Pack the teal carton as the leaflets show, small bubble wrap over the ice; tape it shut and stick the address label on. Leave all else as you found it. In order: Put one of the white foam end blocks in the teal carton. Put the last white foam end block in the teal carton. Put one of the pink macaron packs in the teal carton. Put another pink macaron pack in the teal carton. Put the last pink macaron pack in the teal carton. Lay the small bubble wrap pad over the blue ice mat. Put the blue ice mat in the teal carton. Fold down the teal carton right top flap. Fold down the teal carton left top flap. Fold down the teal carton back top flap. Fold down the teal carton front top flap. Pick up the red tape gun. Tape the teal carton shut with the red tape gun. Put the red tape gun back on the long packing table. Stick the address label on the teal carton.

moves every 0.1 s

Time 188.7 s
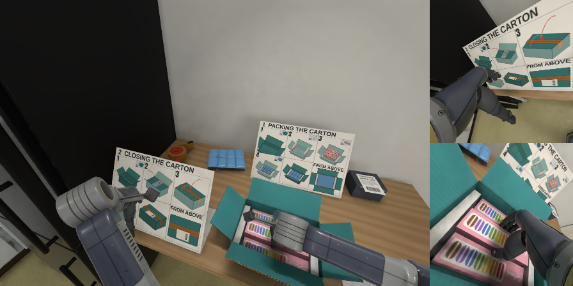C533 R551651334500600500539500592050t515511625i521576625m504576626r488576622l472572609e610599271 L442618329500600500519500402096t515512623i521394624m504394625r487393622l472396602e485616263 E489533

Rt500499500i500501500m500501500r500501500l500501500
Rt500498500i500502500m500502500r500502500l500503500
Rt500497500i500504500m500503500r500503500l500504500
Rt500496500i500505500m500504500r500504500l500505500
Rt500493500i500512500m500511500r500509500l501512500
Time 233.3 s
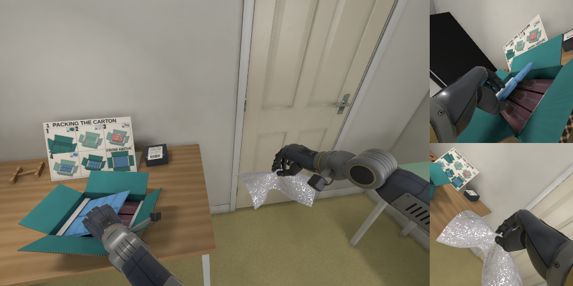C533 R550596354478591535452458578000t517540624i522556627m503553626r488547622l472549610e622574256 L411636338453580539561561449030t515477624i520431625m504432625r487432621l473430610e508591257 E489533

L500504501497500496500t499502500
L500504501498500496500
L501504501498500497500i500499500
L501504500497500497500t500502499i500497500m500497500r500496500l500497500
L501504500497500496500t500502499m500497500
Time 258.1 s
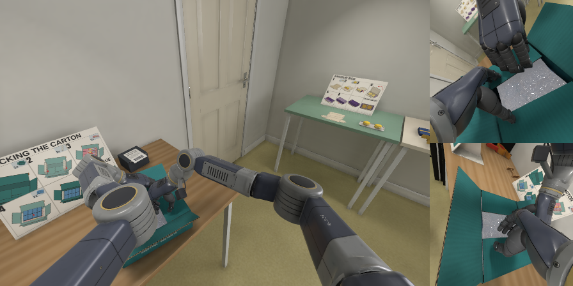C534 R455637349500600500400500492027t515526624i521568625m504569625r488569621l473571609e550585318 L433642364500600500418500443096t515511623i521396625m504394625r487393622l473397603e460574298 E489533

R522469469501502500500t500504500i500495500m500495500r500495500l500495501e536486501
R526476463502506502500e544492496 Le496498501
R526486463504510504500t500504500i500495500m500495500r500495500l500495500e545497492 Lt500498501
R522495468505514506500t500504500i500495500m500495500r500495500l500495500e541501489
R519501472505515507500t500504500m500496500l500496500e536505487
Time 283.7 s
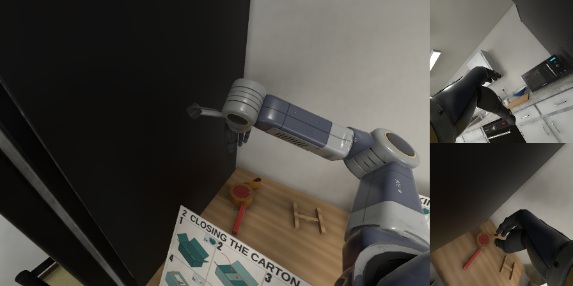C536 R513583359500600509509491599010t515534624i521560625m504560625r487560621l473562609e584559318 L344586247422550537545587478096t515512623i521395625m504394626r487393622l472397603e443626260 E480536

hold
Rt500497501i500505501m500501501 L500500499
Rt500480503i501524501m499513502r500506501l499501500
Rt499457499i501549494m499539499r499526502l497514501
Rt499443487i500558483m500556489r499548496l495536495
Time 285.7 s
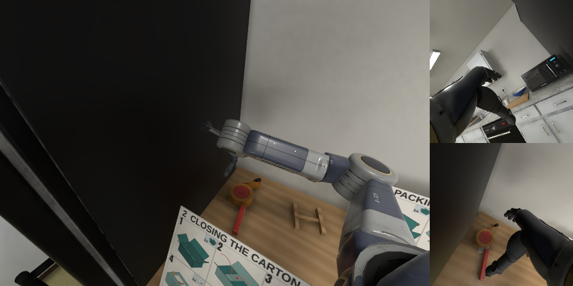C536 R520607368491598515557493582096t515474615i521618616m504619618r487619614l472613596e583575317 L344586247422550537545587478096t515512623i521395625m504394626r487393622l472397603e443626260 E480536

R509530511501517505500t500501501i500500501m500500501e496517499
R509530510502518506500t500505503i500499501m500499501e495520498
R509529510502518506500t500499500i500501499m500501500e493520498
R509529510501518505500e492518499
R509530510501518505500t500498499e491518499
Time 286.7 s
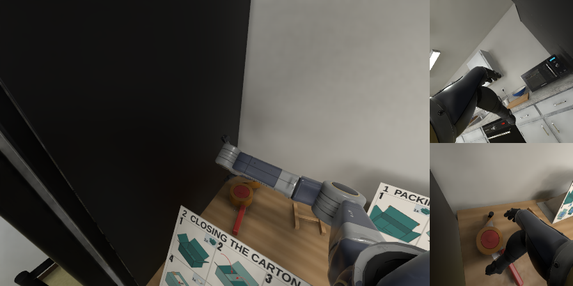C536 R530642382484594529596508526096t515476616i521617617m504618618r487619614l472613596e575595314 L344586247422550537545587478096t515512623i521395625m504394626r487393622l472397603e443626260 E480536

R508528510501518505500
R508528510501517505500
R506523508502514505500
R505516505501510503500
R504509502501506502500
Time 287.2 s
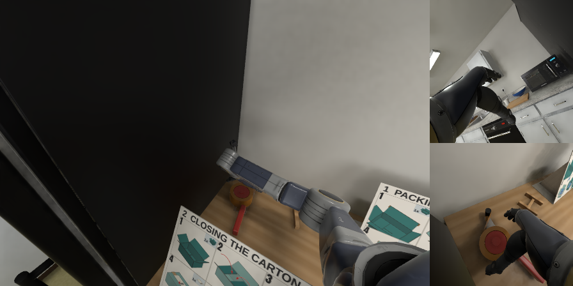C536 R533654386485593534599516501096t515476616i521617617m504618618r487619614l472613596e568601314 L344586247422550537545587478096t515512623i521395625m504394626r487393622l472397603e443626260 E480536

hold
hold
hold
hold
Re501490506
Re504481510
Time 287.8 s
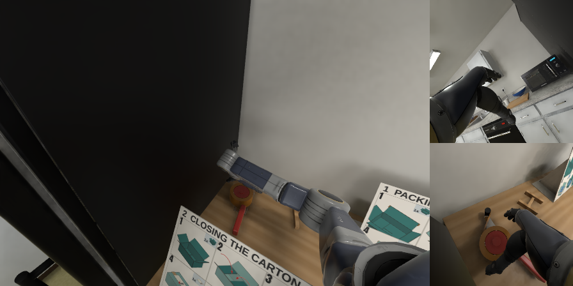C536 R533655386485592535599516499096t515476616i521617617m504618618r487619614l472613596e569600314 L344586247422550537545587478096t515512623i521395625m504394626r487393622l472397603e443626260 E480536

R500499500e504477511
R500499499e503477510
Re501476510
Re500476509
hold
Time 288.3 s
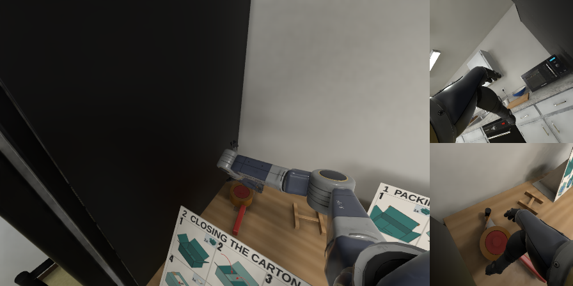C536 R533655387485592535599516499096t515476616i521617617m504618618r487619614l472613596e571587319 L344586247422550537545587478096t515512623i521395625m504394626r487393622l472397603e443626260 E480536

hold
hold
R500510499e496502501
R499522500500499500500
R498531500
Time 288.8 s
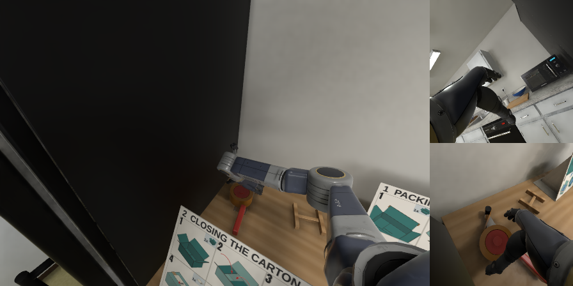C536 R533660387485592535599516500096t515476616i521617617m504618618r487619614l472613596e569588320 L344586247422550537545587478096t515512623i521395625m504394626r487393622l472397603e443626260 E480536

R498533500500499500500
R499529499
R499520499e490507500
R500510499
hold
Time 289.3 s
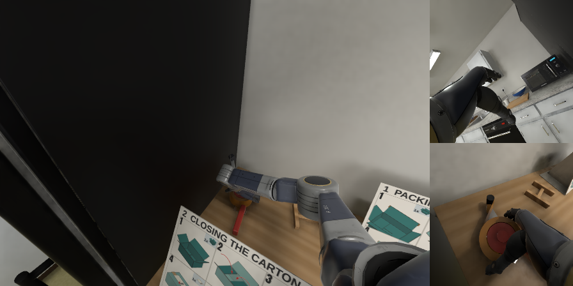C536 R532673387484593535599516501096t515476616i521617617m504618618r487619614l472613596e564594319 L344586247422550537545587478096t515512623i521395625m504394626r487393622l472397603e443626260 E480536

hold
Rt500502501i500497502m500495503r500496503l500492506
Rt500505503i500496503m500494504r500495503l500488508
Rm500494504r500495503
Ri500496503m500494503r500495503l500496503
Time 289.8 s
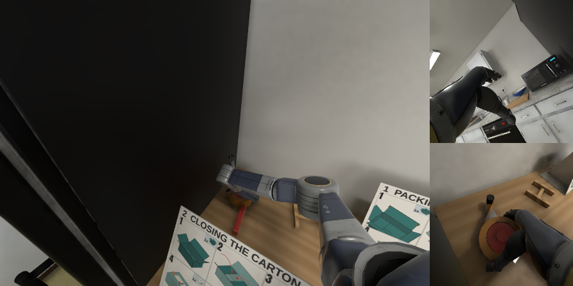C536 R532673387484593535599516501096t515480619i521614619m504613622r488614617l472602603e565594319 L344586247422550537545587478096t515512623i521395625m504394626r487393622l472397603e443626260 E480536

Rt500502501i500495503m500494503r500495503l499500500
Rt500502501i500495503m500494502r500495503
Rt500505503i500494503m500495501r500495502l500495502
Ri500494503m500499500r500495501l500495503
Ri500499501r500494501l500501500
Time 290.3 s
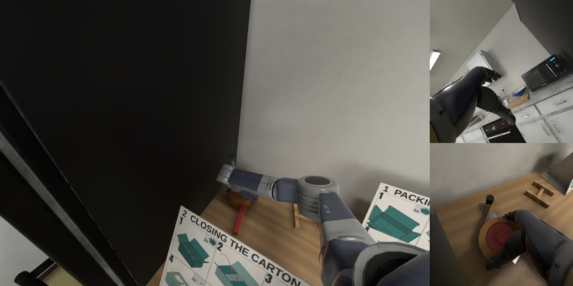C536 R532673387484593535599516501096t515482621i521609623m504606625r488606621l473595607e565594319 L344586247422550537545587478096t515512623i521395625m504394626r487393622l472397603e443626260 E480536

Rt500507501i500497501m500499500l499506497
Rt500512503i499493502m500498501
Rt500516504i499490503m500497501
Rt500514504
Rt501515504
Ri499492502
hold
R500501499
R501501498500499500500
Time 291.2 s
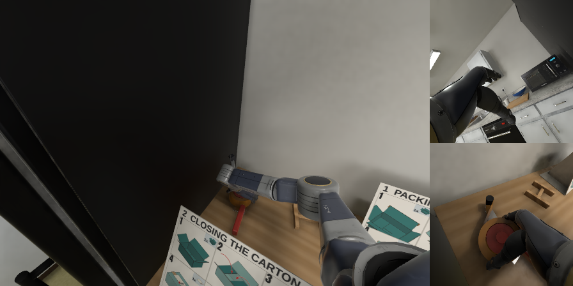C536 R532673387484592535599517501096t515483621i521609623m504604626r488602622l472599605e565594319 L344586247422550537545587478096t515512623i521395625m504394626r487393622l472397603e443626260 E480536

R506501493499496500500
R511501486499493500500
R516501482500492500500
R518501480500491500500t498515503
R518501480500490500500e529497487
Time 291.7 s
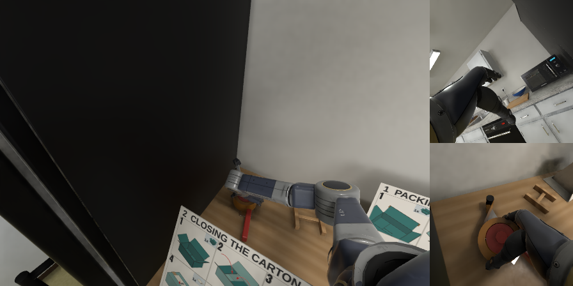C536 R537673381480593532598516513096t517483621i521609623m504604626r488602622l472599605e576594314 L344586247422550537545587478096t515512623i521395625m504394626r487393622l472397603e443626260 E480536

R517501480500491500500e527495487
R515501482500492500500
R513501485500493500500t498510502i500494502
R508501491t499503501i500498501m500499500l500501500
R504501496499498500500t500499500i500501500m500501500r500501500
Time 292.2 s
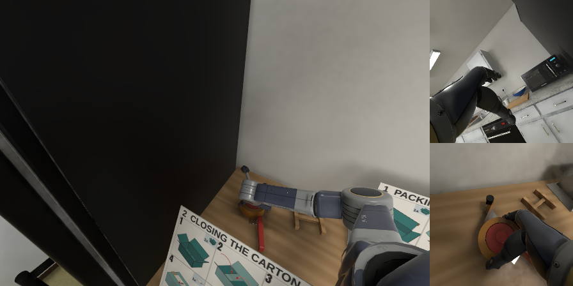C536 R544673373476592530595517526096t517483621i522609623m504605626r488602622l472599605e587592308 L344586247422550537545587478096t515512623i521395625m504394626r487393622l472397603e443626260 E480536

R501501498t500498499i500502499m500502500r500503500l500501499
R501501498500500500500t500498498i500504498m500504499r500504500l500503499
R500500498t499497497i500505497m500505497r500505499
Rt498494496i499507495m500510494r500512493l500513492
Rt498495496i499509493
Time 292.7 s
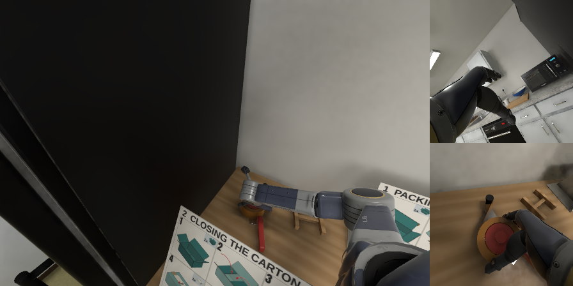C536 R544673372476593529595517527096t517477617i522612622m504611622r488610620l472605601e588592308 L344586247422550537545587478096t515512623i521395625m504394626r487393622l472397603e443626260 E480536

Rt499499499i499509492m500506496r500508495l500509493
R500499500498503499500t500502501i500505496
R500499501496505497500t501502501i500499500
R499499500495506497500t499501501
R499499500495507497500t499500500
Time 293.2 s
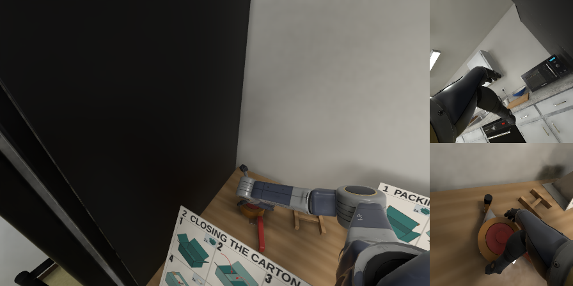C536 R544673373480595525597515520096t516477617i521618617m504617618r488618615l473612597e584592310 L344586247422550537545587478096t515512623i521395625m504394626r487393622l472397603e443626260 E480536

R499499500495508498500i500499501
R500499500495507498500
R500499500495507497500
R500499500495507497500
R499499500495507497500
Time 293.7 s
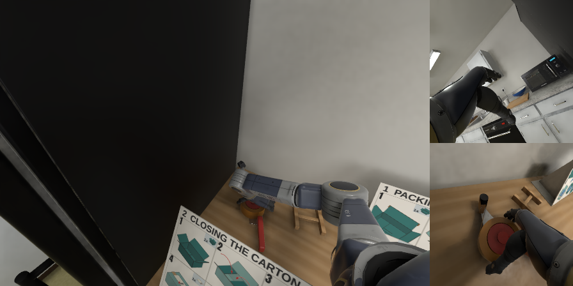C536 R544674373487597519599512506096t515477617i521617618m504617618r488618615l473612596e577593314 L344586247422550537545587478096t515512623i521395625m504394626r487393622l472397603e443626260 E480536

R499499500495507497500e483497509
R499499500495507497500
R500499500495507497500
R500500499494507498500
R500500499494507498500
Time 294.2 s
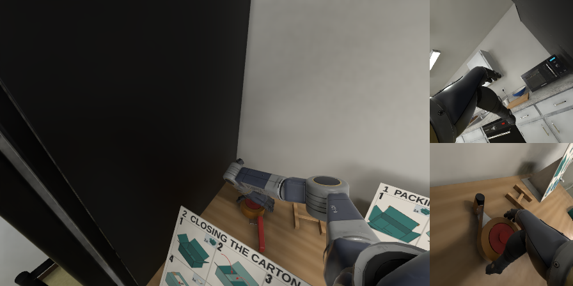C536 R544674373495599509599506491096t515477617i521617618m504617618r488618615l472613596e569593318 L344586247422550537545587478096t515512623i521395625m504394626r487393622l472397603e443626260 E480536

R500499500495507497500
R499499500495507497500
R500499500496506498500
R500499500496505498500
hold
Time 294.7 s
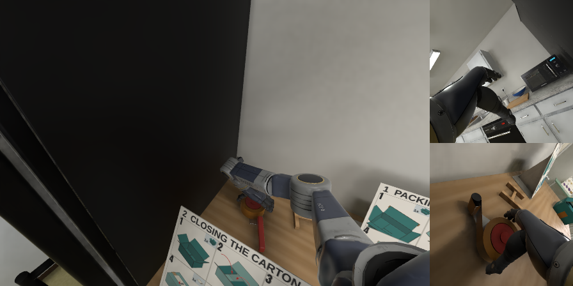C536 R544674373500600500598500478096t515477617i521617618m504617618r488618615l472613596e559593320 L344586247422550537545587478096t515512623i521395625m504394626r487393622l472397603e443626260 E480536

hold
hold
R499500499500499500500t500503502i500496503m500497503r500496503l500491506
R497500500t500505503i500495503m500496503l500489508
R497500500500499500500i500494503m500495503r500495503
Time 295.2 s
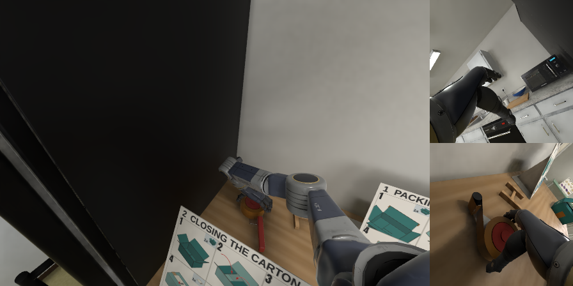C536 R544674373500600499598500479096t515479618i521614620m504615621r488615617l473604602e558593321 L344586247422550537545587478096t515512623i521395625m504394626r487393622l472397603e443626260 E480536

Ri500494503m500494503r500494503l499496502
Rt500502501m500495503r500495503l500497502
Rt500505503i500501500m500495503r500495503l500501500
Ri500502499m500495502r500496502
Rt500502501m500495501r500495501l500498501
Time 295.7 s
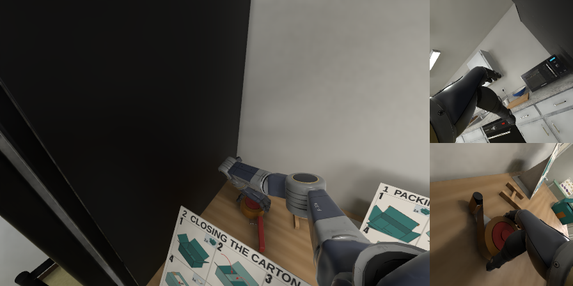C536 R543674373500600499598500479096t515482621i521612621m504607625r488607622l473601604e558593321 L344586247422550537545587478096t515512623i521395625m504394626r487393622l472397603e443626260 E480536

Rt500511503i500494502m500498500r500496500l500501500
Rt500512504i500492503
Rt500511504m500497501
Rm500496501
Rt500510503i500495502
Ri500495502m500497500
hold
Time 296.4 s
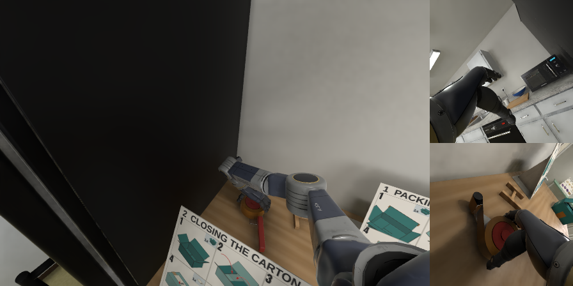C536 R543674374500600499598500479096t515485622i521610622m504607625r488604621l472602604e558593321 L344586247422550537545587478096t515512623i521395625m504394626r487393622l472397603e443626260 E480536

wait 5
Rt500507502i500496502
Rt500502501i500498501m500499500
Rt500499500i500500499m500501500r500501500l500501500
Rt500499499i500501499m500502499r500502500l500502499
Rt500499499i500503498m500504498r500504500l500503498
Rt500499498i500505497m500505497r500505499l500504497
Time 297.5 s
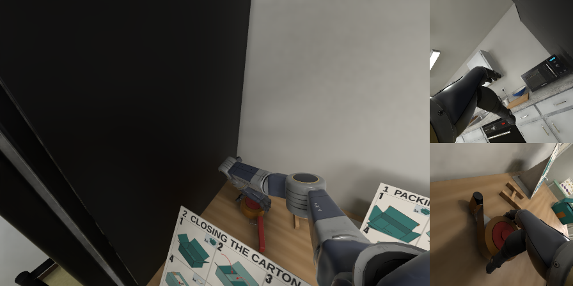C536 R543674373500600499598500479096t514478619i521613620m504611623r488607621l473603603e558593321 L344587247422550537545587478096t515512623i521395625m504394626r487393622l472397603e443626260 E480536

Rt500499499i500503498
Rt500500499i500500501l499506496
Rt500500498i500499501
Rt500500499i500498501m500501499r500506496l499506496
Rt500503501i500493503m500496502r500496501l499497502
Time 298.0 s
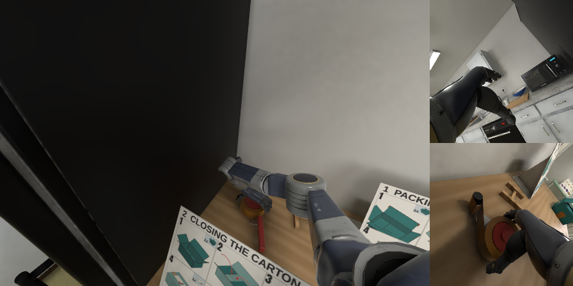C536 R543674373500600499598500479096t515478617i521614620m504614621r488612619l472607600e558593321 L344586247422550537545587478096t515512623i521395625m504394626r487393622l472397603e443626260 E480536

Rt500504503i500494504m500495503l500494504
Ri500495503r500496503
Rt501502501i500500499m500495502r500497501l500496502
Rt501506503i500501499m500495501r500494500l500497502
Rm500495501r500495500
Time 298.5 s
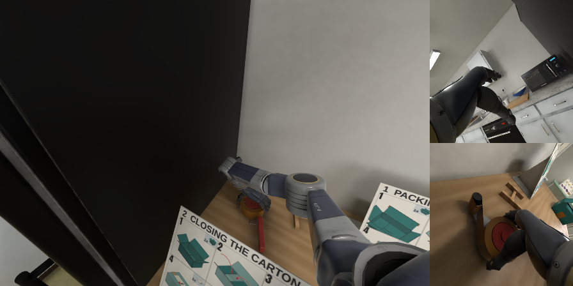C536 R543674373500600499598500479096t515483621i521611621m504606625r488602621l472599605e558593321 L344586247422550537545587478096t515512623i521395625m504394626r487393622l472397603e443626260 E480536

Rt500503502m500496501r500495500l499500500
Rt500513503i500493502m500495501r500500501l500503498
Rt500530504i499485504m500489501
Rt501546503i499478505m500484501r500497501
Ri499478505m500481501r500492501
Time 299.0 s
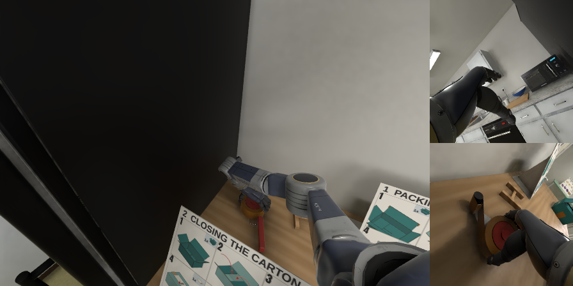C536 R543674374500600499598500479096t517492623i521609622m504608625r487604622l473598605e558593321 L344587247422550537545587478096t515512623i521395625m504394626r487393622l472397603e443626260 E480536

Rt499536501
Rm500480501r501491501
Rt498536501
hold
R501499499
R502490498t497535501i500477505r502491502
R502479498
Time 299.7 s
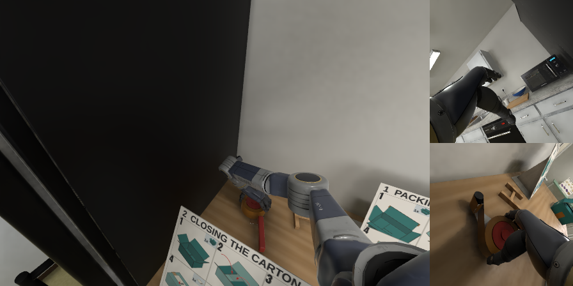C536 R544672373500600499598500479096t517491623i521609621m504608625r487603622l473598605e559593321 L344586247422550537545586478096t515512623i521395625m504394626r487393622l472397603e443626259 E480536

R501464499e513482504
R501453498501499500500t495536500m501479501r501491501e515478506
R506449494502497500500e525476501
R512451490502494500500e532476496
R521456485504490500500e541479489
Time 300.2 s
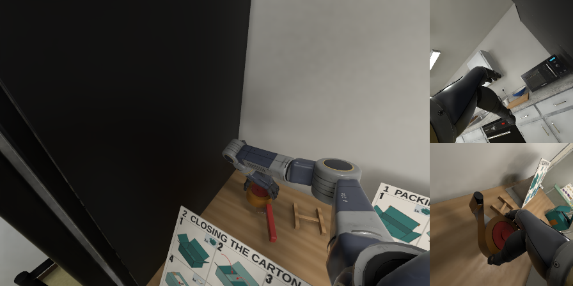C536 R547647371500600503599501486096t515492623i521609622m504608625r487603622l473599605e572581321 L344586247422550537545587478096t515512623i521395625m504394626r487393622l472397603e443626259 E480536

R527461481506488500500e549480480
R531463478506486501500e549479475
R531463478506485501500e547478470
R530464478507486500500m500477501r502489502e545477465
R530464478507486500500e539477462
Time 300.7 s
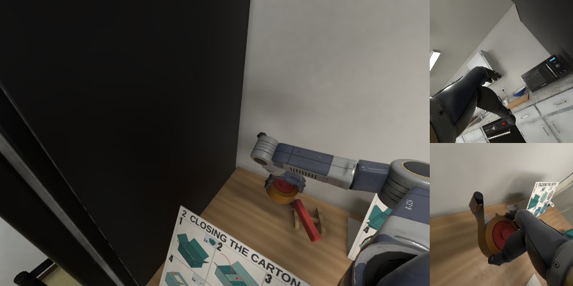C536 R562630361496599515599502510096t515493623i521609621m504608625r487604621l473599605e598570305 L344586247422550537545587478096t515512623i521395625m504394626r487393622l472397603e442626259 E480536

R528466479506486500500e537477458
R526468481506487500500t497533500i500477505m500478501e531481456
R520475484505490501500e521486463
R514482489503494500500
R507489494501497500500
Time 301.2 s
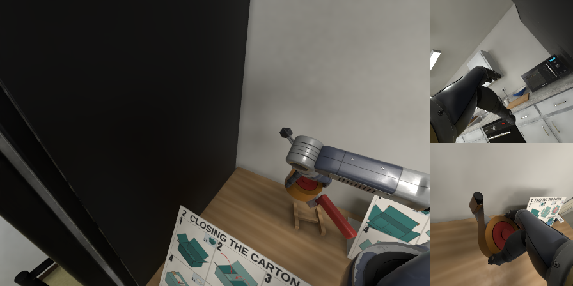C536 R575615353492597524595500531096t514493623i521609621m504608625r487604622l473599605e613561285 L344586247422550537545587478096t515512623i521395625m504394626r487393622l472397603e442626260 E480536

hold
Rt498532501
hold
hold
B495500499
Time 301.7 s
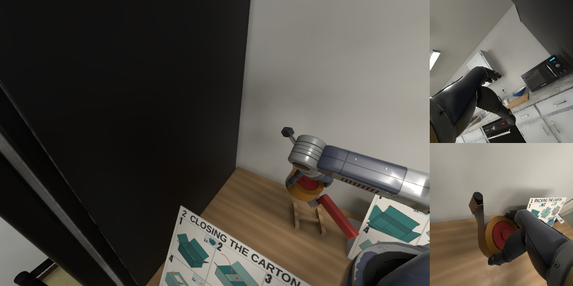C536 R575615353491597524595501531096t514491623i521608622m504608625r487604622l473599605e613560283 L344586247422550537545587478096t515512623i521395625m504394626r487393622l472397603e442626259 E480536

B486502496
B475503492
B466504489
Rt499532501 B457505487
B449507485
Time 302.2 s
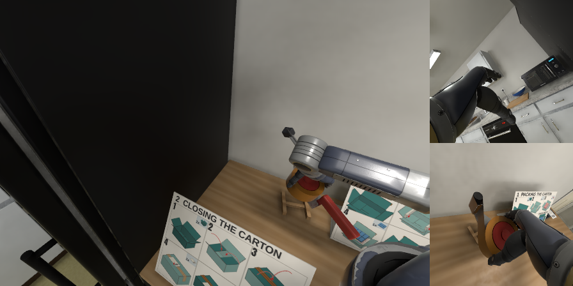C536 R575615352491597524595501531096t514491623i521608622m504608625r487603622l473599605e613560285 L344586246422550537545587478096t515512623i521395625m504394626r487393622l472397603e441626261 E480536

B442507483
B438508481
B435509480
B433509480
B434508480
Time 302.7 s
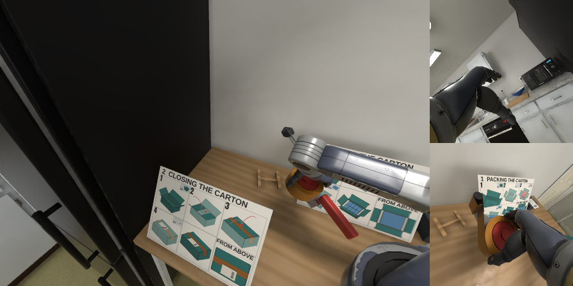C536 R575615353491597524595501531096t515492623i521608622m504608625r487603622l473599605e613560283 L344586247422550537545587478096t515512623i521395625m504394626r487393622l472397603e442626259 E480536

B437508480
B440508481
B445507484
B453506486
B462505488
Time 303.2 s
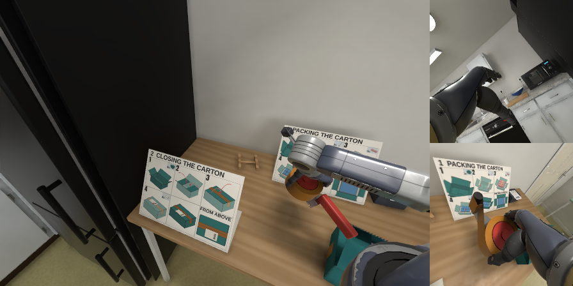C536 R574615353491597524595501531096t515492623i521608622m504608625r487603622l473600605e613561284 L343586248422550537545587478096t515512623i521395625m504394626r487393622l472397603e442626261 E480536

B471504491
B480502494
Rt498531501i499477505m500478501l499502499
B498499496
B499498489
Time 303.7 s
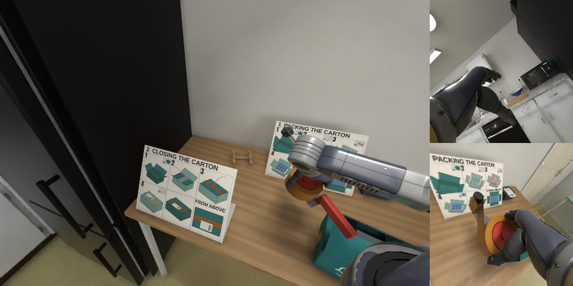C536 R575615353491597524595501531096t516492623i521608622m504607625r487603622l472601604e613560284 L344586247422550537545587478096t515512623i521395625m504394626r487393622l472397603e442626260 E480536

B497496479
B495494469
B493491460
B492490452
B491489445
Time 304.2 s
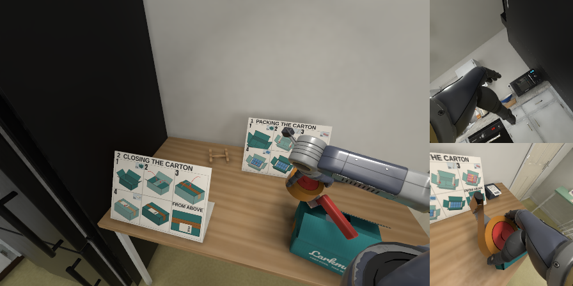C536 R575615353491597524595501531096t516492623i521608622m504607625r487603622l472601604e611560286 L344586247422550537545587478096t515512623i521395625m504394626r487393622l472397603e441626259 E480536

B491488438
B490486432
B489485428
B487484424
B487484421
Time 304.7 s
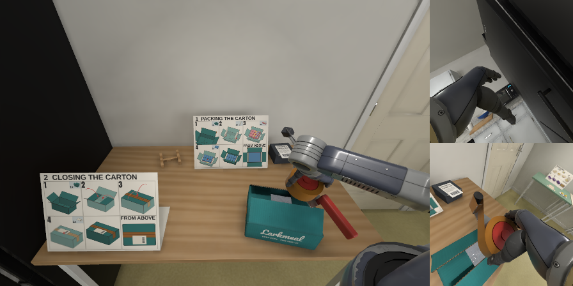C536 R575615352491597524595501531096t516491623i521608622m504608625r487603622l472601604e610560286 L344586247422550537545587478096t515512623i521395625m504394626r487393622l472397603e440626257 E480536

B487484419
B487484419
B487484420
B487485422
B488485425
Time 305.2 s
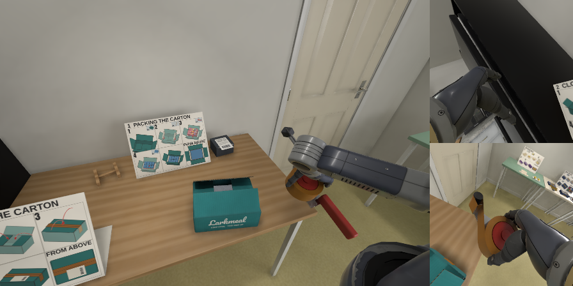C536 R575615353491597524595501531096t515491623i521608622m504607625r487603622l472601604e610560286 L344586247422550537545587478096t515512623i521395625m504394626r487393622l472397603e440626258 E480536

B489486430
Rt496532501i500477505m500477501r502489502 B490487435
B491488441
B492489448
B493491457
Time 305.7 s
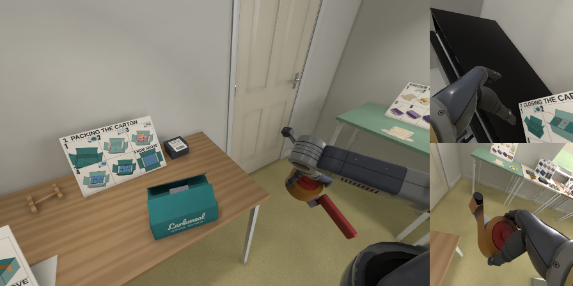C536 R574615353491597524595501531096t515491623i521607622m504607625r487603622l472601604e611560285 L343586247422550537545587478096t515512623i521395625m504394626r487393622l472397603e441626259 E480536

B495493465
R498498498500500499500 B496495474
B497496483
hold
hold
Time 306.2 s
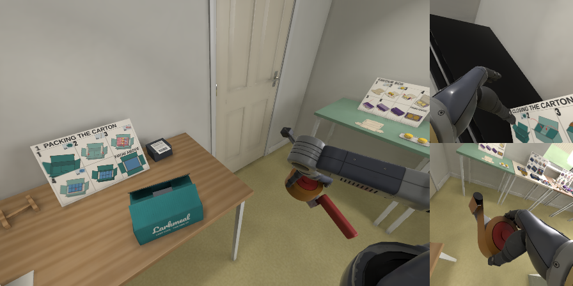C536 R574615353492597524595501531096t514491623i521607622m504607625r487603622l472601604e613560284 L343586247422550537545587478096t515512623i521395625m504394626r487393622l472397603e442626260 E480536

hold
hold
hold
Rt498532502r502490502
hold
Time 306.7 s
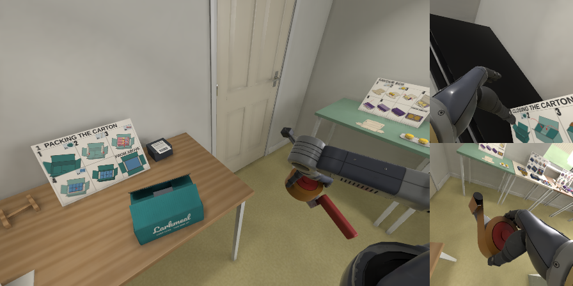C536 R575615353492597524595500531096t514491623i521607622m504607625r488602622l472601604e613560283 L344586247422550537545587478096t515512623i521395625m504394626r487393622l472397603e442626260 E480536

hold
hold
Lt503499501i501497499
Rt499533502r501492501 Lt531480502i502488495m500493499r500498499
Lt556449491i504473485m500480496r499488495l497496497
Lt554422470i504469478m500463484r498480491l494491494
